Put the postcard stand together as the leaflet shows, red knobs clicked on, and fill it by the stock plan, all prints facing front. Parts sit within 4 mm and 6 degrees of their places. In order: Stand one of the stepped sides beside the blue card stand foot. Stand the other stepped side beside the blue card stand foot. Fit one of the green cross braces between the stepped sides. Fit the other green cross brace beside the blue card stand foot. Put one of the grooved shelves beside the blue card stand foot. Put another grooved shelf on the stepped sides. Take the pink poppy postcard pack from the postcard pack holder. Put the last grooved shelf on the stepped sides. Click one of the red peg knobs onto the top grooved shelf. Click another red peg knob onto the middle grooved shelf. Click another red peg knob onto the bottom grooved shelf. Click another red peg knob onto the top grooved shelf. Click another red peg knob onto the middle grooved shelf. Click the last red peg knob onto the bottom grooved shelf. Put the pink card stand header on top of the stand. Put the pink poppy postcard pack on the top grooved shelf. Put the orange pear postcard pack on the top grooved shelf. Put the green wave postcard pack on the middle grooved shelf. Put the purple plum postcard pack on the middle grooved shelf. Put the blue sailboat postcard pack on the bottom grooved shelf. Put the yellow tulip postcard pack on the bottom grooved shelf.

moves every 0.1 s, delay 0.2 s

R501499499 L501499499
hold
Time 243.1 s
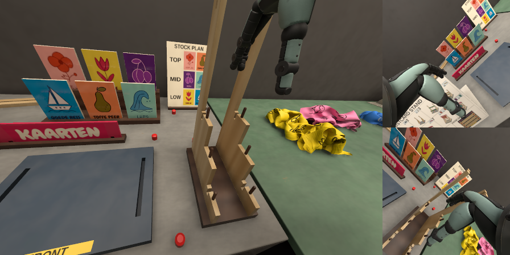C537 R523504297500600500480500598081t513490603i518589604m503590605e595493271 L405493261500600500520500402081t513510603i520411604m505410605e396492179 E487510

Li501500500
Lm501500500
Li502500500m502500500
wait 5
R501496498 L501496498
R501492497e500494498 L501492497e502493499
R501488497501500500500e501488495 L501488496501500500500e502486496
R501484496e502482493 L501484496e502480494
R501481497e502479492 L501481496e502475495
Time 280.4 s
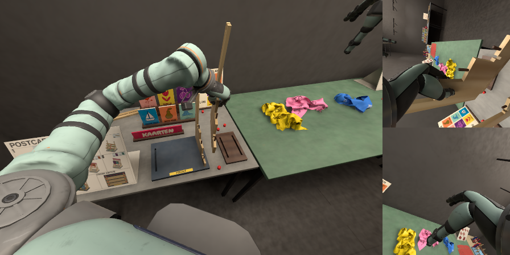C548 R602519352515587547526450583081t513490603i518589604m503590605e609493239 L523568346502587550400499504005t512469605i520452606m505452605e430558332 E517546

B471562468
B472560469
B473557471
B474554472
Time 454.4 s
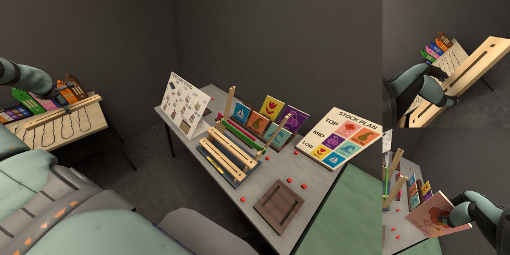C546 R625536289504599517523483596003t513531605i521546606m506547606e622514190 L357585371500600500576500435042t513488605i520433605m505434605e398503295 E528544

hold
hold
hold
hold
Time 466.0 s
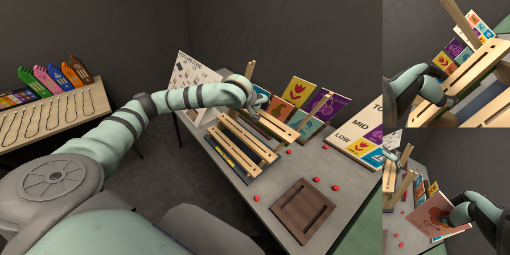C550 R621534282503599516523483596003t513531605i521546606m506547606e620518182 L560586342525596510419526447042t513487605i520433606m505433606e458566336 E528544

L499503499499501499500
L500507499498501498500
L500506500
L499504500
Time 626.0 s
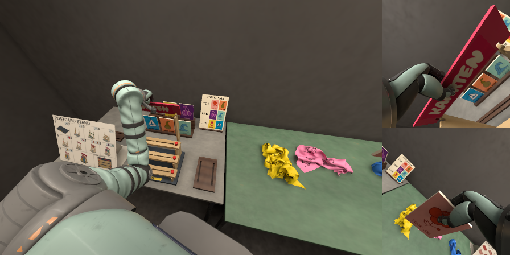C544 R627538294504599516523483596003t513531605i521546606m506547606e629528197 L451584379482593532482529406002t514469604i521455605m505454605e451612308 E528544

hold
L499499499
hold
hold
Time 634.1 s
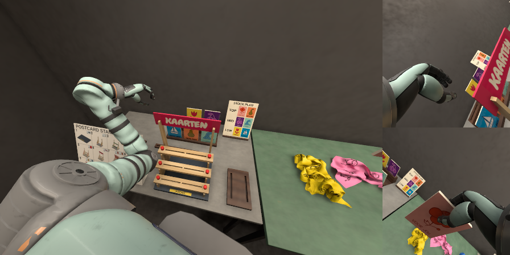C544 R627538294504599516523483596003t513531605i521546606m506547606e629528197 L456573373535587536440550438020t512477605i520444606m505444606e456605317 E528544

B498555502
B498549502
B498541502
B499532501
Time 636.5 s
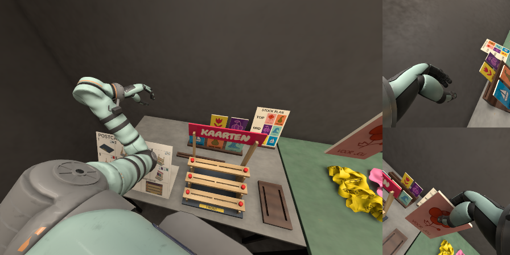C544 R602546303496599514519487597003t513531605i521546606m506547606e631531211 L456573373535587536440550438020t512477605i520444606m505444606e456605317 E528544

R453519513502499501500
R453519512502500500500
R453520511503500500500
R453521510503500500500
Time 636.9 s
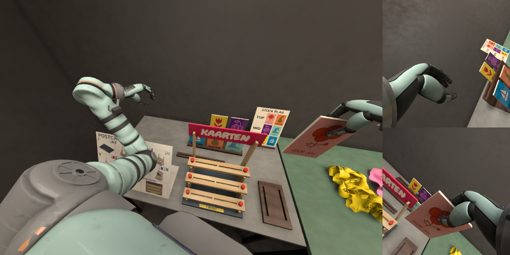C544 R581556309496599516518485597003t513531605i521546606m506547606e630534228 L456573373535587536440550438020t512477605i520444606m505444606e456605318 E528544

R454521509503500499500
R454522508503501499500e480511547
R454524507504501499500
R455524506505501499500
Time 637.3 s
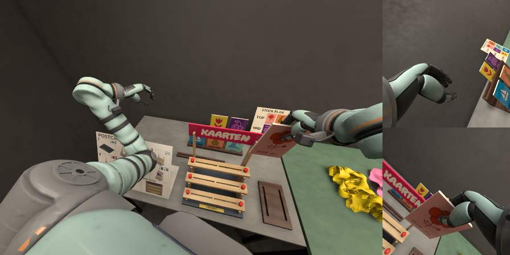C544 R561566314498598520519480596003t513531605i521546606m506547606e623538248 L456573373535587536440550438020t512477605i520444606m505444606e456605317 E528544

R455526504505501499500
R456528503505501498500
R457529502506502498500
R459531501506502497500
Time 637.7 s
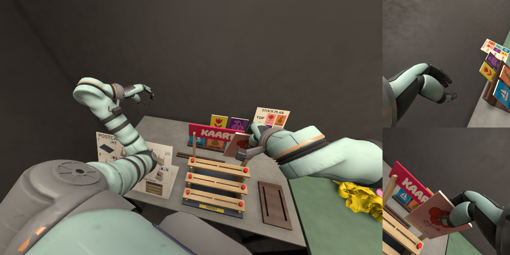C544 R541579318501596527520473594003t513531605i521546606m506547606e609544267 L456573373535587536440550438020t512477605i520444606m505444606e457605317 E528544

R461534501507502497500
R463536500509502497500
R469538500510503495500
R476538501511504495500e465550503
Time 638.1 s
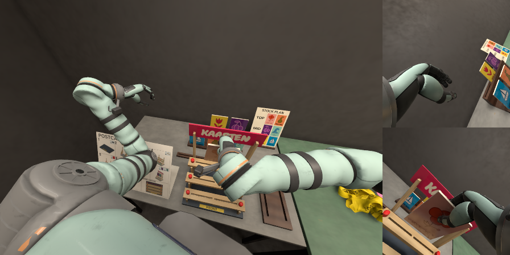C544 R524594319507592538521461590003t513531605i521546606m506547606e590555280 L456573373535587536440550438020t512477605i520444606m505444606e457605317 E528544

R486531501510503496500e478550494
R495522501508502496500e489535492
R500511500e495517495
hold
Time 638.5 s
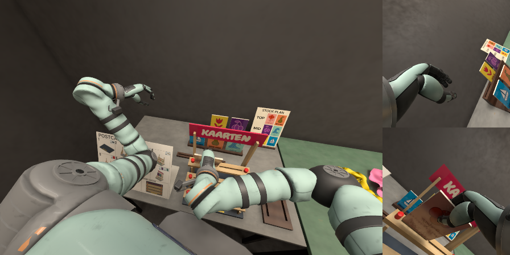C544 R517608321516585550522447582003t513531605i521546606m506547606e579574279 L456573373535587536440550438020t512477605i520444606m505444606e457605317 E528544

hold
hold
hold
hold
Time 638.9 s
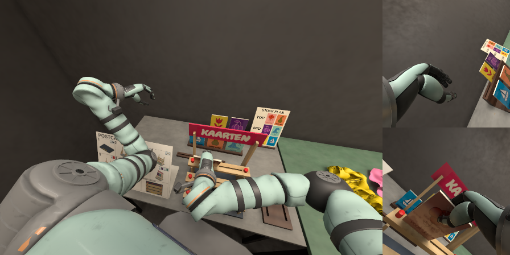C544 R516609321516585551522447582003t513531605i521546606m506547606e578575279 L456573373535587536440550438020t512477605i520444606m505444606e457605317 E528544

hold
R502499498
hold
hold
R500498499
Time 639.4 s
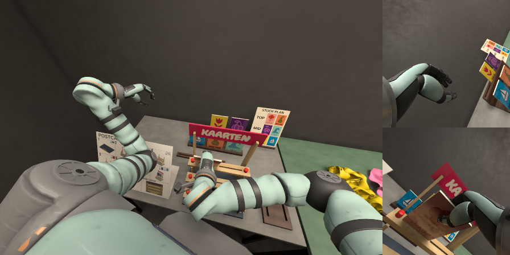C544 R517609321516585551522447582003t513531605i521546606m506547606e579575279 L456573373535587536440550438020t512477605i520444606m505444606e457605317 E528544

hold
hold
hold
hold
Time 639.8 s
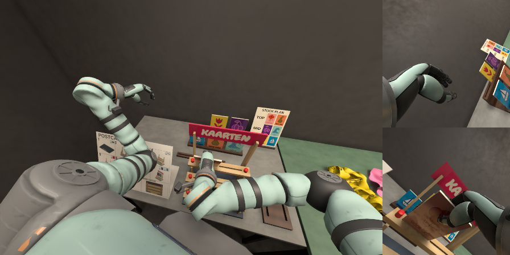C544 R517609321516585551522447582003t513531605i521546606m506547606e579575279 L456573373535587536440550438020t512477605i520444606m505444606e457605317 E528544

hold
hold
R501500499502500499500
R501502499504501499500e498509497
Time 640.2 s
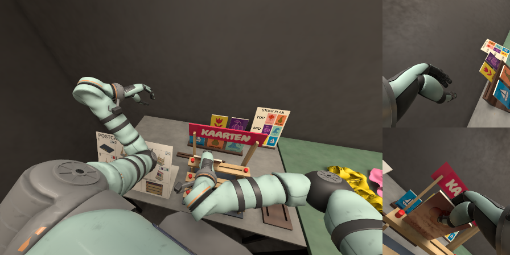C544 R517609321516585551522447582003t513531605i521546606m506547606e579575279 L456573373535587536440550438020t512477605i520444606m505444606e457605317 E528544

R500502499505501499500
R500502499504500499500e499510496
R500502499e500509495
R501502498e500507496
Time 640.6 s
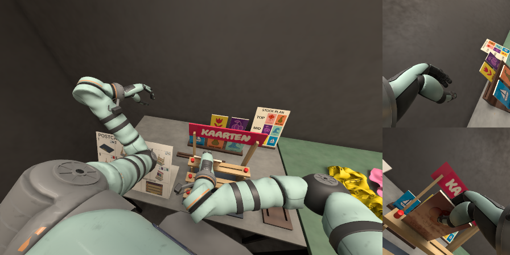C544 R517610322518581555521442579003t513531605i521546606m506547606e578578277 L456572373535587536440550438020t512477605i520444606m505444606e456605317 E528544

R501501497
R500501496
R499500495
R500499496499500500500
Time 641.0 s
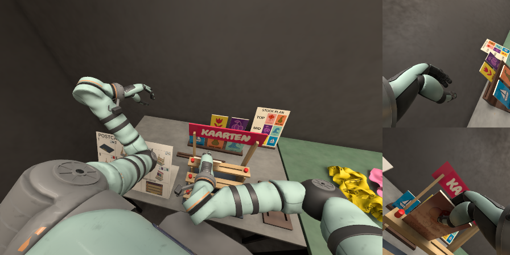C544 R517611322518581556521441578003t513531605i521546606m506547606e578581276 L456573373535587536440550438020t512477605i520444606m505444606e457605317 E528544

R502496504493500501500
R504494513486500503500
R505494518483500504500e505474510
R505495519483500504500e504474509
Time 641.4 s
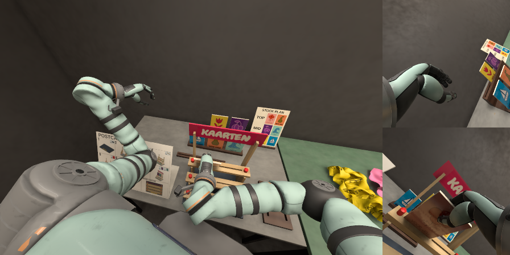C544 R517611323517585549522448583003t513531605i521546606m506547606e579578277 L456572373535587536440550438020t512477605i520444606m505444606e457605317 E528544

R504496516484500503500e503480507
R503498514486500503500e502486505
R503500510490500503500e501491503
R502500507494500502500e500495501
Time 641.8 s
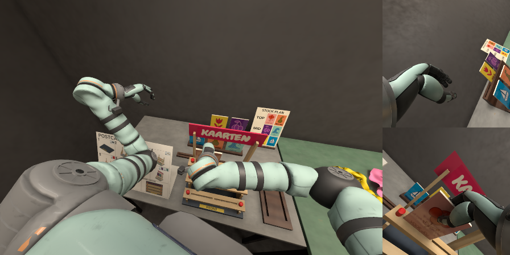C544 R519611330512596526524472593003t513531605i521546606m506547606e581569280 L456573373535587536440550438020t512477605i520444606m505444606e457605317 E528544

R501500502497500501500
R501499499
hold
hold
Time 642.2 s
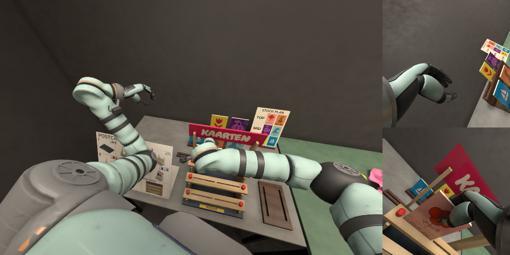C544 R519612333510598517525481595003t513531605i521546606m506547606e581568281 L456573373535587536440550438020t512477605i520444606m505444606e457605317 E528544

R501499500500498500500
R501499501500496500500
R501498501500496500500
R501498500500497500500
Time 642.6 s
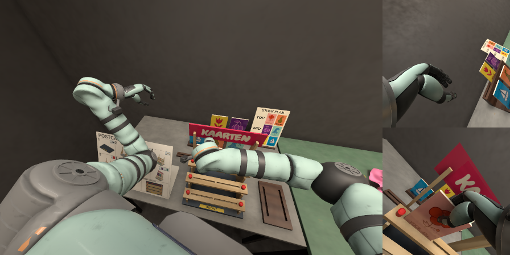C544 R519612334509598518522481596003t513531605i521546606m506547606e582567280 L456573373535587536440550438020t512477605i520444606m505444606e457605317 E528544

R501499497
R500499495
hold
hold
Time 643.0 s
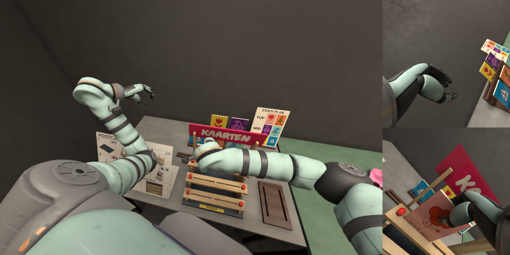C544 R519612333509598518519481596003t513531605i521546606m506547606e583567280 L456573373535587536440550438020t512477605i520444606m505444606e457605317 E528544

hold
R500499498
R500499497
hold
hold
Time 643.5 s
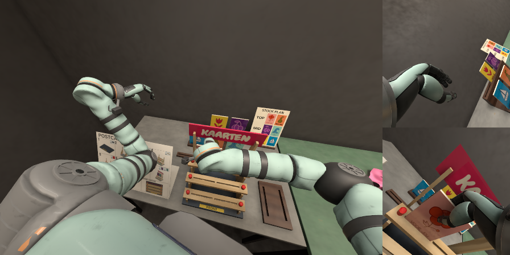C544 R519612333509598518519481596003t513531605i521546606m506547606e582567280 L456573373535587536440550438020t512477605i520444606m505444606e457605317 E528544

R500498498
hold
hold
Rt501499500i500501500m500501500
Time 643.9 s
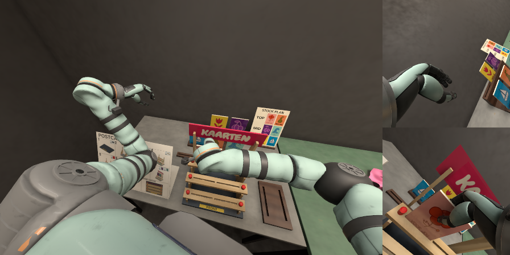C544 R519612333509598518519481596003t513531605i521546606m506547606e582567280 L456573373535587536440550438020t512477605i520444606m505444606e457605317 E528544

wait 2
Rt501499500i500501500m500501500
hold
Rt500499500i500501500
Rm500501500
R501499498i500501500
hold
Ri500501500m500501500
hold
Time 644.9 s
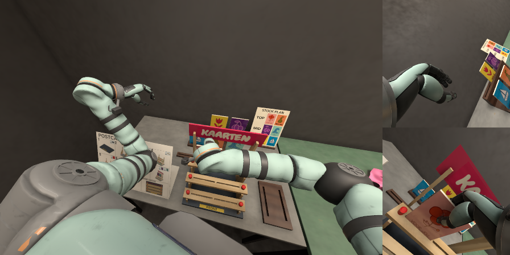C544 R519612332509598518519481596008t514528605i521549606m506549606e583567280 L456573373535587536440550438020t512477605i520444606m505444606e457605317 E528544

Ri500501500
Rt499497500i499502500m499502500
Rm499502500
Ri499502500m499502500
Rt499497500i499502500m499502500
Rt499497500i499502500m499502500
Rt499497500i499502500m499502500
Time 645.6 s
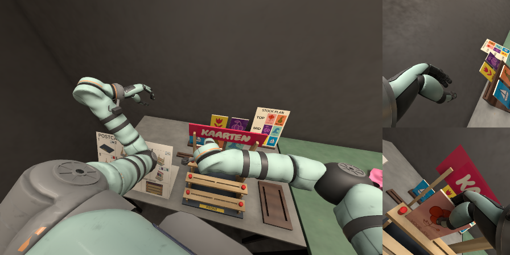C544 R519612332509598518519481596014t513525605i520551606m505552606e583567280 L456573373535587536440550438020t512477605i520444606m505444606e457605317 E528544

Rt499496500i499502500m499502500
R500497499i499502500m499502500
R500489499i499502500m500502500
R500480500i499502500m500502500
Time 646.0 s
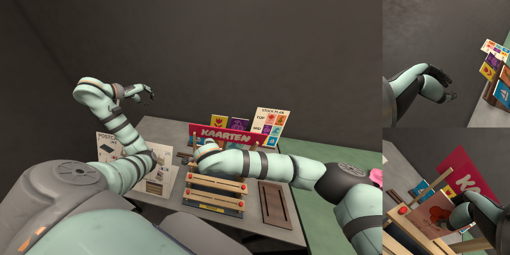C544 R519611333509598518519481596020t512521605i518554606m503554606e583567280 L456573373535587536440550438020t512477605i520444606m505444606e457605317 E528544

R500476500i500502500m500502500
R500475499i500502500m500502500
R500475498i500502500m500502500
R499474498i500502500
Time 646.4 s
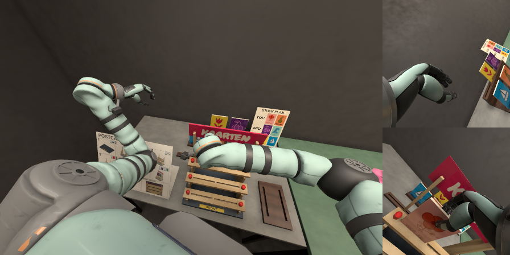C544 R519602333509598518519481596023t512520605i518556606m503556606e583563281 L456573373535587536440550438020t512477605i520444606m505444606e457605317 E528544

R498472495t500501500i500502500m500502500
R497468492500500499500e497477505
R499463492m500500499
R502461495
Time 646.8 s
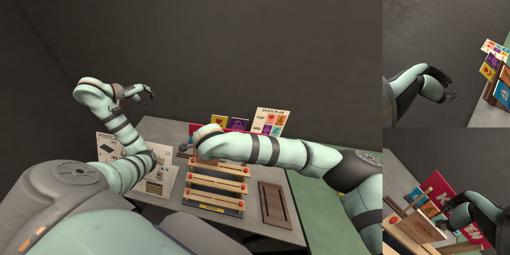C544 R518590331509598518519481596025t512521605i518558606m503558606e582555283 L456573373535587536440550438020t512477605i520444606m505444606e457605317 E528544

R503466501m500499500
R503475506500500501500
R502487505
hold
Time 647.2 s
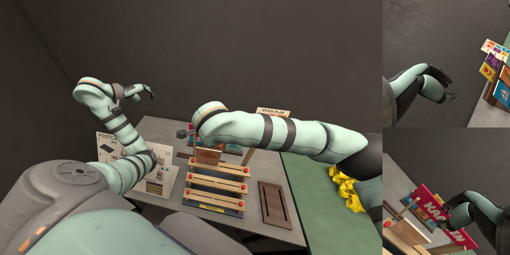C544 R519576332509598518519481596024t512521605i518559606m503558605e583546284 L456573373535587536440550438020t512477605i520444606m505444606e457605317 E528544

R500498499
hold
hold
hold
B500500502
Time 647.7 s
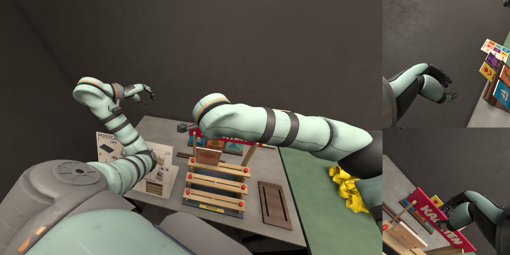C544 R519575333509598518519481596024t512521605i518559606m503557605e583545284 L456573373535587536440550438020t512477605i520444606m505444606e457605317 E528544

B500500507
B499499514
B498499522
B498498530
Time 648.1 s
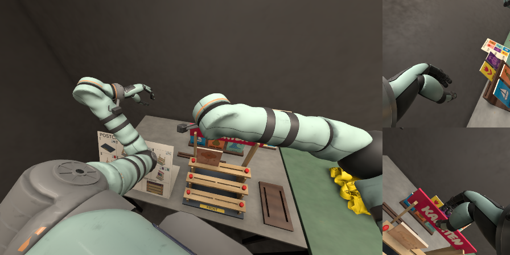C544 R519575333509598518519481596024t512521605i518559606m503557605e582545283 L456573372535587536440550438020t512477605i520444606m505444606e457605317 E528544

B498498537
B498497544
B497497550
B497497556
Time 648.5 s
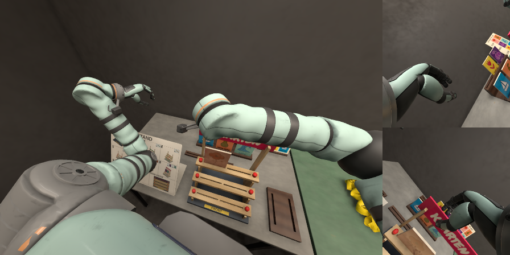C544 R519575333509598518519481596024t512521605i518559606m503557605e583545284 L456573372535586536440550438020t512477605i520444606m505444606e457605317 E528544

B497497561
B496496566
B495496570
B496495573
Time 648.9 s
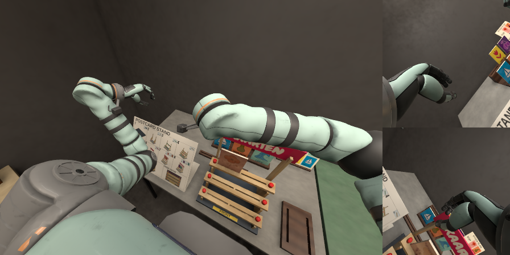C544 R519575333509598518519481596024t512521605i518559606m503557605e583545283 L456573372535587536440550438020t512477605i520444606m505444606e457605317 E528544

B496495576
B495495579
B495495580
B496495581
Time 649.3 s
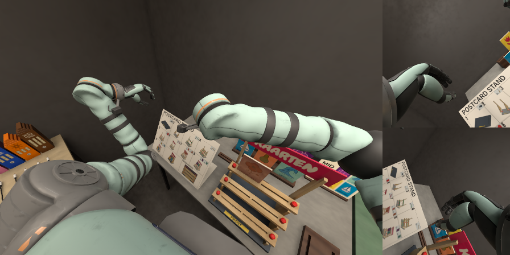C544 R519575333509598518519481596024t512521605i518559606m503557605e583545284 L456573372535587536440550438020t512477605i520444606m505444606e457605317 E528544

B496496581
B496496580
B495495579
B495495577
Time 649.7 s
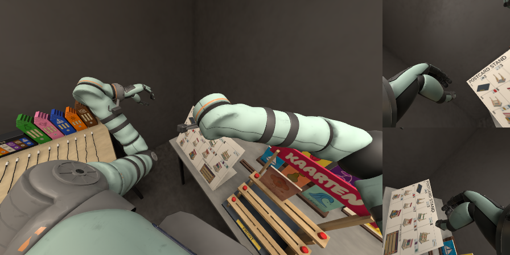C544 R519575333509598518519481596024t512521605i518559606m503557605e583545284 L456573373535586536440550438020t512477605i520444606m505444606e457605317 E528544

B496495574
B496496570
B496496566
B497496561
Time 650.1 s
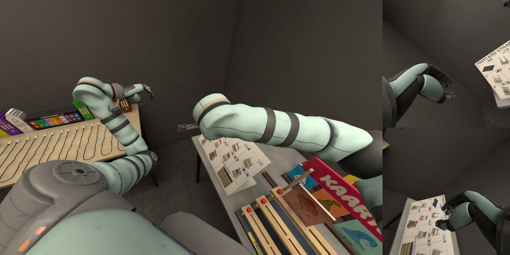C544 R519575333509598518519481596024t512521605i518559606m503557605e583545284 L456573373535586536440550438020t512477605i520444606m505444606e457605317 E528544

B497497556
B497497550
B497497544
B498498537
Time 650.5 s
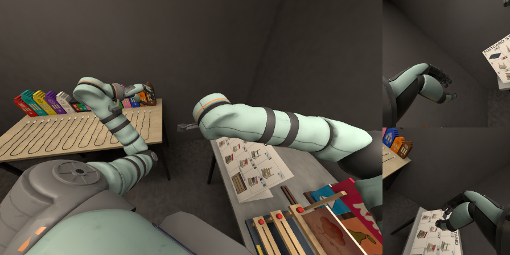C544 R519575333509598518519481596024t512521605i518559606m503557605e583545284 L456573373535587536440550438020t512477605i520444606m505444606e457605317 E528544

B499499530
R501499499 B499499523
B499499515
B499499507
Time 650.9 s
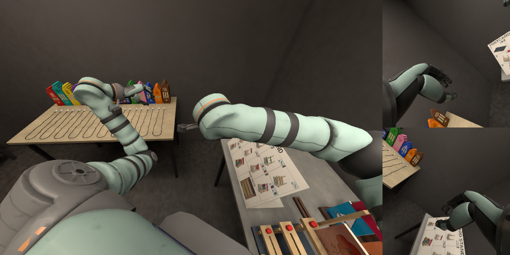C544 R519575333509598518519481596024t512521605i518559606m503557605e583545284 L456573373535586536440550438020t512477605i520444606m505444606e457605317 E528544

hold
hold
hold
hold
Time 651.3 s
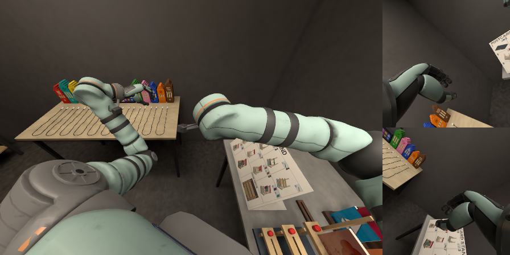C544 R519575333509598518519481596024t512521605i518559606m503557605e583545284 L456573373535587536440550438020t512477605i520444606m505444606e457605317 E528544

hold
E492501
E469503
E436506
E404509
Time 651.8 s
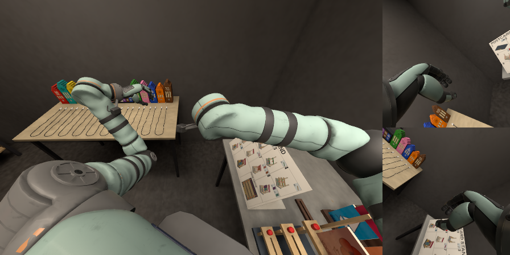C545 R515575334508598518515481597024t512521605i518559606m503557605e581545287 L451573371534587537443550435020t512477605i520444606m505444606e453605315 E526544

E379512
E366513
E366513
E379512
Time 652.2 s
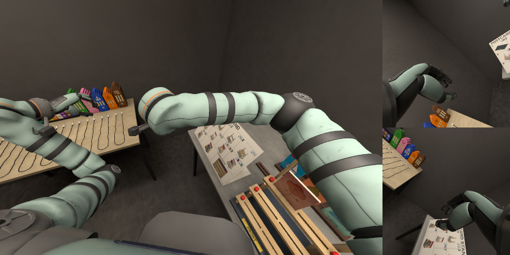C547 R467574329499598520469481593024t512521605i518559606m503557605e547544318 L393572333513587549479550416020t512477605i520444606m505444606e421604285 E498547

E406509
E441506
hold
hold
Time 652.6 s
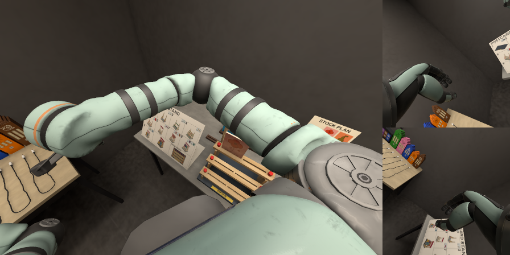C550 R428574306490598517431481570024t512521605i518559606m503557605e505544331 L360571276490587549518550415020t512477605i520444606m505444606e406603245 E472550

hold
hold
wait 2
R503493500498505501500
R504487501495510501500
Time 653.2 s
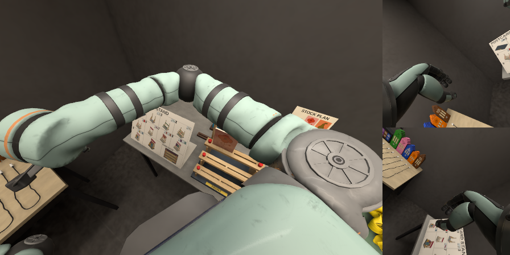C550 R425574303490598517429481568024t512521605i518559606m503557605e501544331 L359571271488587549521550416020t512477605i520444606m505444606e406603242 E470550

R506486502493513500500
R509488503492516500500
R515490507492517500500
R521492510492517499500
